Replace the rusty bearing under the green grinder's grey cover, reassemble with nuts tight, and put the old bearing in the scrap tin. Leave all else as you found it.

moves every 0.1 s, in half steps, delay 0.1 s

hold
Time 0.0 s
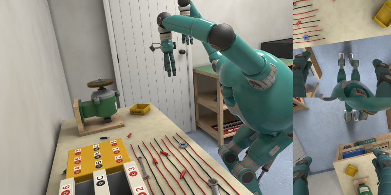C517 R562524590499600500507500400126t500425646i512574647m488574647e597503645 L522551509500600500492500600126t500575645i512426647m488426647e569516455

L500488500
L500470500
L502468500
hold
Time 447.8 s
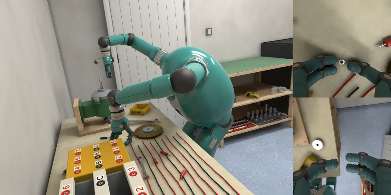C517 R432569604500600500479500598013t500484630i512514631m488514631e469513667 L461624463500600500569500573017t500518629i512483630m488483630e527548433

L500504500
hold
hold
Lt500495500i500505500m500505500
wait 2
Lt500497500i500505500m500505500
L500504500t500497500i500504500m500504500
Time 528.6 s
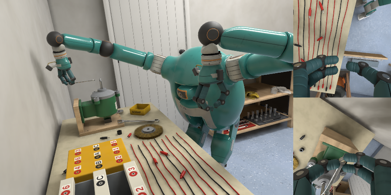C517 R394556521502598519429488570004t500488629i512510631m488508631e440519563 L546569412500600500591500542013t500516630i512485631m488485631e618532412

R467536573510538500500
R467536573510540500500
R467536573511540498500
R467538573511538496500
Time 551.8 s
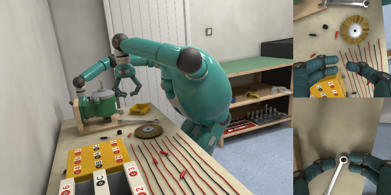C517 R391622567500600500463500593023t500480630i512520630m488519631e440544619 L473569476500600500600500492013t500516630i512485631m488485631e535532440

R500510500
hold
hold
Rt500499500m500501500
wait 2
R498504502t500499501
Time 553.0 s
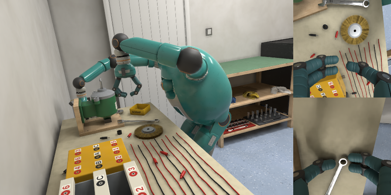C517 R390622567500600500463500593023t500479629i512519630m488519630e440545618 L473569476500600500600500492013t500516630i512485631m488485631e535532440

Ri500495500
Rt500504500i500495500m500495500
Ri500495500m500495500
Rt500502500i500496500
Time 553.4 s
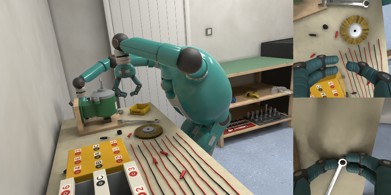C517 R390622567500600500463500593012t500484629i512514630m488514630e440545618 L473569476500600500600500492013t500516630i512485631m488485631e535532440

Rt500503500i500496500m500495500
Rt500499501i500496501m500496501
Ri500501501m500496501
Rt500501500i500499500m500500499
Rt500504498i500499499m500500499
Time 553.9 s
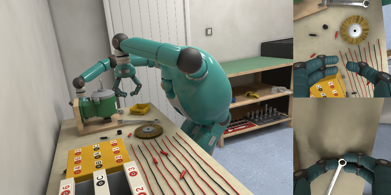C517 R390622567500600500463500593008t500484629i512511631m488509631e440545618 L473569476500600500600500492013t500516630i512485631m488485631e535532440

Rt500506497i500497498m500499498
hold
R502498500i500495498m500497498
R502490500m500497499
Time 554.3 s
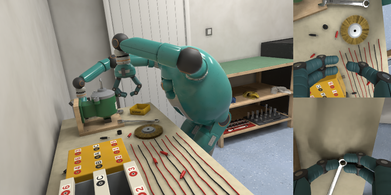C517 R390623567500600500463500593007t500487628i512511630m488510630e440545618 L473569476500600500600500492013t500516630i512485631m488485631e535532440

R500484500t500503499i500496498
R500478500t500502500i500497499m500498500
R500468500
R498462500t500502499m500498499
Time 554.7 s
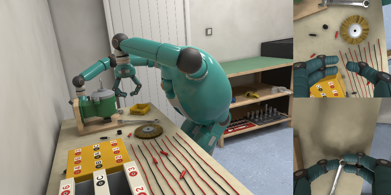C517 R390620567500600500463500593006t500487629i512511630m488510630e440543619 L473569476500600500600500492013t500516630i512485631m488485631e535532440

R500474500t500503499i500497499m500496498
R500490500
hold
hold
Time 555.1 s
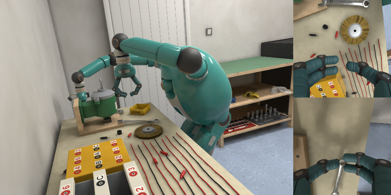C517 R390614567500600500463500593006t500487629i512510630m488510631e441541619 L473569476500600500600500492013t500516630i512485631m488485631e535532440

hold
hold
R500486500500482500500t500505497i500496498m500494496e501488496
R500474500500464498500t500506497i500495498
R500472500502456498500t500507497m500493496
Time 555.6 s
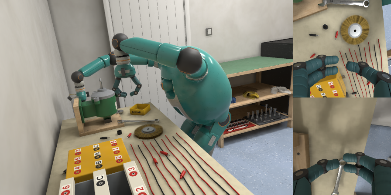C517 R390611567500600500451500587006t500487629i512510630m488510631e441539619 L473569476500600500600500492013t500516630i512485631m488485631e535532440

R499482504502452498500
R497486504502448498500
R498488508502448498500i500494497
R499486506502448498500
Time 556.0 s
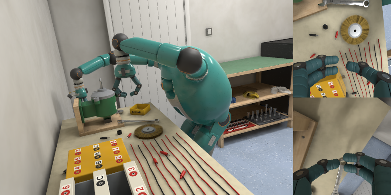C517 R390608568500600502422499563006t500487630i512510631m488510631e441539619 L473569476500600500600500492013t500516630i512485631m488485631e535532440

R498486508502448498500e503492505
R498488508502448498500e502492502
R498488508502448500500e500494508
R498490508502448500500e500494508
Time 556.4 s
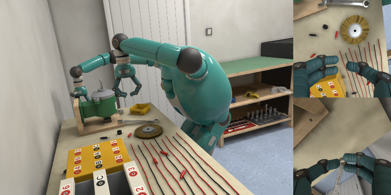C517 R390605570499600504404498528006t500487630i512510631m488510631e441537620 L473569476500600500600500492013t500516630i512485631m488485631e535532440

R496488509502448500500e500494508
R498486510502448500500e498494508
R500488508502450498500e502494511
R498488508502450500500
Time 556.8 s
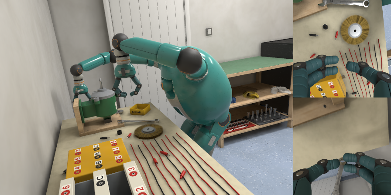C517 R389603571497600505400498494006t500487630i512510631m488510631e441536622 L473569476500600500600500492013t500516630i512485631m488485631e535532440

R498490508502448500500
R498486508502448500500
R501486506502448500500
R500486508502448502500
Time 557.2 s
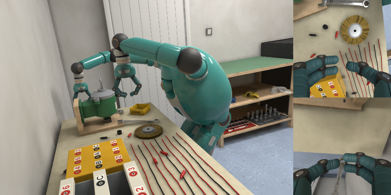C517 R389600573495600505410497457006t500487630i512510631m488510631e441535625 L473569476500600500600500492013t500516630i512485631m488485631e535532440

R500488508500448502500e500490518
R501488506500448502500e504488519
R501486506502448502500
R503488507502448500500
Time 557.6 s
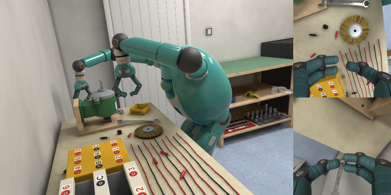C517 R389597575492600502434496425006t500487630i512510631m488510631e442533629 L473569476500600500600500492013t500516630i512485631m488485631e535532440

R503484507500448500500
R502488509500448502500
R502486509500448502500
R503488507500450502500i500495498m500492495e506492522
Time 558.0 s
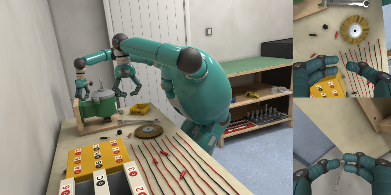C517 R389594576490599498472496404006t500487630i512510631m488510631e442533635 L473569476500600500600500492013t500516630i512485631m488485631e535532440

R503488507500450502500
R503486507500448502500
R503488507500448500500
R503486505498448502500
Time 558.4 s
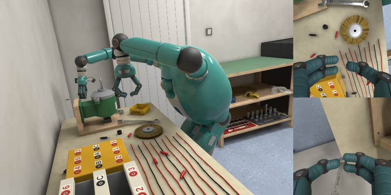C517 R390591578489599495506495400006t500487630i512510631m488510631e443532638 L473569476500600500600500492013t500516630i512485631m488485631e535532440

R503488505498448502500
R503486505498448502500e503496513
R503486507498448502500
R505486505498448502500
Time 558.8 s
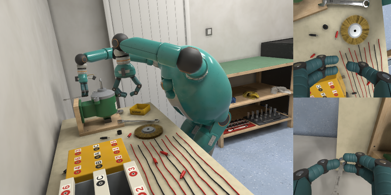C517 R391588579492599488548494413006t500487630i512510631m488510631e444532642 L473569476500600500600500492013t500516630i512485631m488485631e535532440

R505488505500448500500
R505486505500448500500
R505488503498448500500
R505488505496448499500
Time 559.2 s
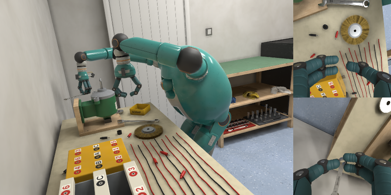C517 R392585580497599485578494438006t500487630i512510631m488510631e444533643 L473569476500600500600500492013t500516630i512485631m488485631e535532440

R505486503496448501500e502496502
R505486503498450502500
R505486503498448500500
R506486501498448500500
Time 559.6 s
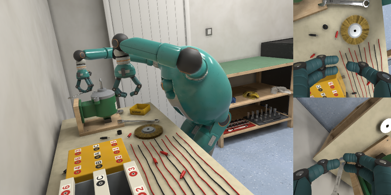C517 R393582580502599483596493472006t500487630i512510631m488510631e444533643 L473569476500600500600500492013t500516630i512485631m488485631e535532440

R506488501498448500500
R507488504498448498500
R508488502498448498500
R506488501498448500500e499492484
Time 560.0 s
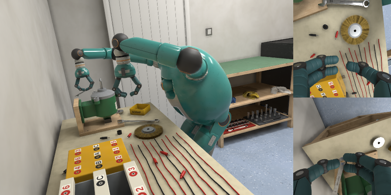C517 R395580581510598484599492511006t500487630i512510631m488510631e443534640 L473569476500600500600500492013t500516630i512485631m488485631e535532440

R506488501498448500500
R508486500498448498500
R510490502498450498500
R512492502498458498500
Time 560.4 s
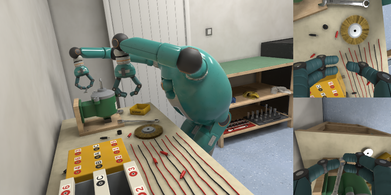C517 R397577581516598488587491548006t500487630i512510631m488510631e442534636 L473569476500600500600500492013t500516630i512485631m488485631e535532440

R516496503498470498500
R512498502500484500500
hold
hold
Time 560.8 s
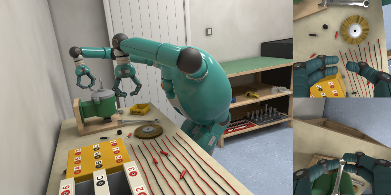C517 R399577582518598490579491560006t500487630i512510631m488510631e442534637 L473569476500600500600500492013t500516630i512485631m488485631e535532440

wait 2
R517494506504514501500
R536490512506528501500
R545490511504534501500
R547496508502536500500e516486550
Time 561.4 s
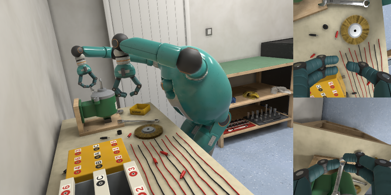C517 R403576583517598491585490551006t500487630i512510631m488510631e443533641 L473569476500600500600500492013t500516630i512485631m488485631e535532440

R548500506500536500500e517486548
R546500505500536498500m500491493e517490544
R544500503500536498500t500506497m500491494
R545500501500534500500
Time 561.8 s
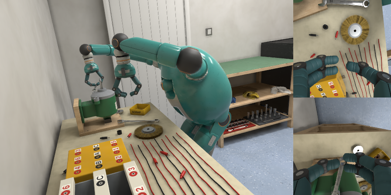C517 R414575584513598487597490523006t500487630i512510631m488510631e448530653 L473569476500600500600500492013t500516630i512485631m488485631e535532440

R545498499498534500500m500492494
R544498497498536500500
R544500495500536500500
R544500495500534500500
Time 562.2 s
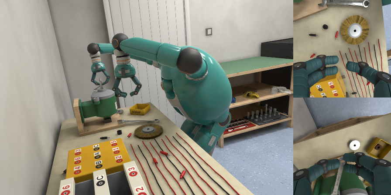C517 R424575584509598484600490497006t500487630i512510631m488510631e451528660 L473569476500600500600500492013t500516630i512485631m488485631e535532440

R544500495500534498500
R542498494500532498500
R526498495500520500500e509488508
R509500498
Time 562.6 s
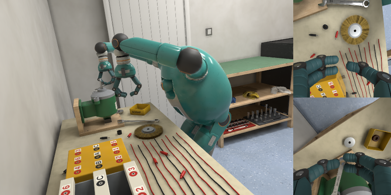C517 R432575583506598483596490476006t500487630i512510631m488510631e453527663 L473569476500600500600500492013t500516630i512485631m488485631e535532440

hold
hold
R503498486502508500500
R508498473505512503500
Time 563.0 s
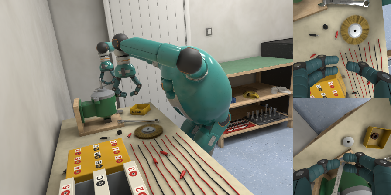C517 R433575583505598482596490473006t500487630i512510631m488510631e453526663 L473569476500600500600500492013t500516630i512485631m488485631e535532440

R506500473505508505500
R499500484
R496500489
R496500491
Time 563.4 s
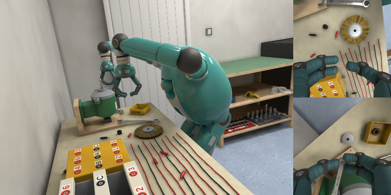C517 R434575578502599485594493467006t500487630i512510631m488510631e451525658 L473569476500600500600500492013t500516630i512485631m488485631e535532440

R497502493
hold
hold
hold
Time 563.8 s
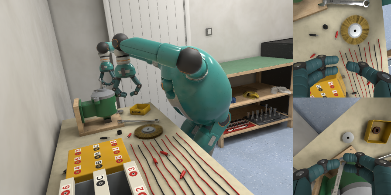C517 R433575576502599485594493467006t500487630i512510631m488510631e450525657 L473569476500600500600500492013t500516630i512485631m488485631e535532440

R501500496
R502500492500504500500
R511500486500514500500
R522500482500526500500
R527500477500532500500
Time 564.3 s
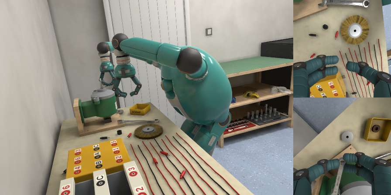C517 R435576574501599485591493460006t500487630i512510631m488510631e450524655 L473569476500600500600500492013t500516630i512485631m488485631e535532440

R528502475500534500500e499484484
R526502473500534500500m500491494e500482482
R524500472500534500500
R521500470500534500500t500507496i500495497
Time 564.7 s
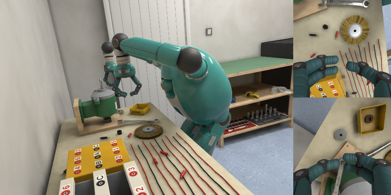C517 R440576570498599485580493441006t500487630i512510631m488510631e450522652 L473569476500600500600500492013t500516630i512485631m488485631e535532440

R518500471500530500500t500508495i500494496m500490493
R510500480500520500500t500509495i500493496m500489493
hold
hold
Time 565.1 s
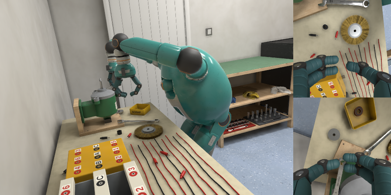C517 R444576565495599486566493426006t500487630i512509631m488510631e449520647 L473569476500600500600500492013t500516630i512485631m488485631e535532440

hold
R492500509500490500500
R489498516500482500500
R491498512500486500500
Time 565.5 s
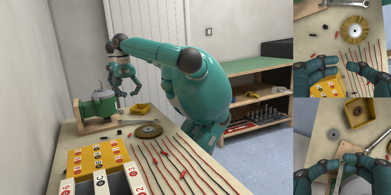C517 R444576566495599486569493428006t500487630i512509631m488510631e449521648 L473569476500600500600500492013t500516630i512485631m488485631e535532440

Rt500508496i500494497m500491494
R500500502t500506496i500495497m500492494
hold
hold
R502500502t500506497i500496498
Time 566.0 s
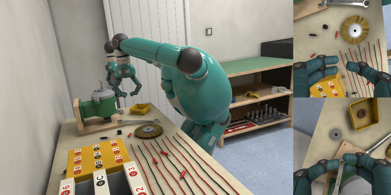C517 R443575567496599486572493431006t500487630i512509631m488510631e449521649 L473569476500600500600500492013t500516630i512485631m488485631e535532440

R503500505
R505498505
R505498505
R505498505
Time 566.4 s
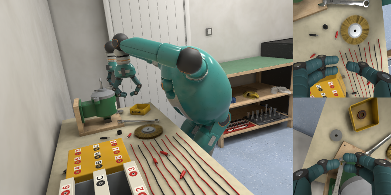C517 R444575568496599486572493431006t500487630i512509631m488510631e450521650 L473569476500600500600500492013t500516630i512485631m488485631e535532440

R505498507
R510498512
R515498515
R517498518
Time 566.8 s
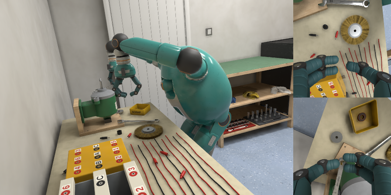C517 R446575570496599486572493431006t500487630i512509631m488510631e451521652 L473569476500600500600500492013t500516630i512485631m488485631e535532440

R512498519500498500500
R493500523498486500500e511502527
R472502527498472500500e509508526
R460500526500466500500
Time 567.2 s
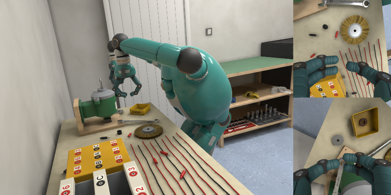C517 R446575574497599485577493437006t500487630i512509631m488510631e452521656 L473569476500600500600500492013t500516630i512485631m488485631e535532440

R461500522500466500500
R463500521500466500500
R465500523500466500500
R463500523500466500500
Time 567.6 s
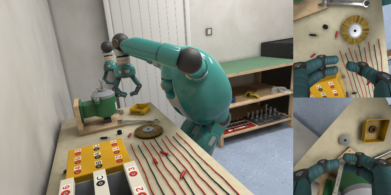C517 R437575579501599485591493458006t500487630i512509631m488510631e453524660 L473569476500600500600500492013t500516630i512485631m488485631e535532440

R461500521500466502500
R460500516500466502500
R460500514500466500500
R459500512500466500500e494504491
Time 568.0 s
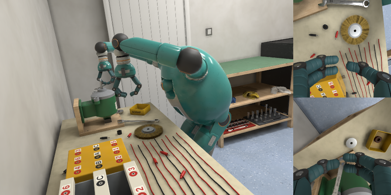C517 R429575584504599485598493483006t500487630i512509631m488510631e452527662 L473569476500600500600500492013t500516630i512485631m488485631e535532440

R457500510500466500500e493502486
R457500510500466500500
R457502511500466500500
R455500511500466502500
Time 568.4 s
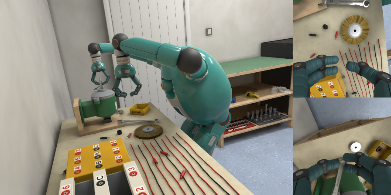C517 R419575587509599487599492512006t500487630i512509631m488510631e450529658 L473569476500600500600500492013t500516630i512485631m488485631e535532440

R458500508500468502500
R473500503500480500500
R490500500
hold
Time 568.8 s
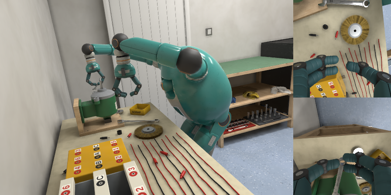C517 R413575587511599488596492527006t500487630i512509631m488510631e448530654 L473569476500600500600500492013t500516630i512485631m488485631e535532440

hold
R496498491500496502500
R491500482501492504500
R492500478501490504500
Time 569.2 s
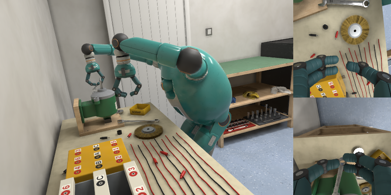C517 R412575586510599489595494529006t500487630i512509631m488510631e447530652 L473569476500600500600500492013t500516630i512485631m488485631e535532440

R492500478501490504500
R495500483500494502500
R503502486
R504502489
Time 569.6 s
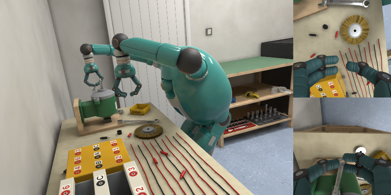C517 R411575582509599490594495534006t500487630i512509631m488510631e446530649 L473569476500600500600500492013t500516630i512485631m488485631e535532440

R504502491
R503500495
hold
hold
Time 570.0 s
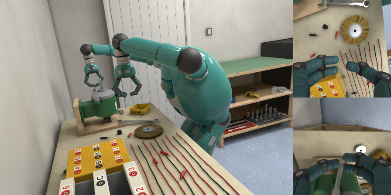C517 R411575581509599490594495534006t500487630i512509631m488510631e446530648 L473569476500600500600500492013t500516630i512485631m488485631e535532440

R500500500
hold
R501502496
R505502495
R517502497500512500500e506488509
R528500502500526500500e512486523
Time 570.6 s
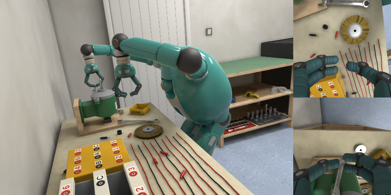C517 R412576580509599490594495533006t500487630i512509631m488510631e446531648 L473569476500600500600500492013t500516630i512485631m488485631e535532440

R535500501500532500500
R537500499500532500500
R535498497500532500500
R533500497500532500500
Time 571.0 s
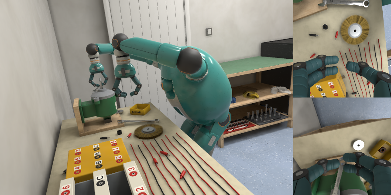C517 R420576580506599488599496510006t500487630i512509631m488510631e448528653 L473569476500600500600500492013t500516630i512485631m488485631e535532440

R532502492500532500500
R533500490500532500500
R533500488500532500500
R531500488500530500500
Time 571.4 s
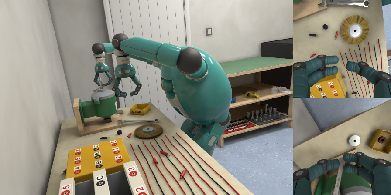C517 R428576578502599487598496483006t500487630i512509631m488510631e449527655 L473569476500600500600500492013t500516630i512485631m488485631e535532440

R518500493500518498500
R505500497
R500500500500502500500
R500500500
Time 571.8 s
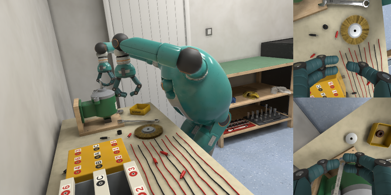C517 R430576577502599487597495475006t500487630i512509631m488510631e450526655 L473569476500600500600500492013t500516630i512485631m488485631e535532440

hold
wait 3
R500500498
hold
hold
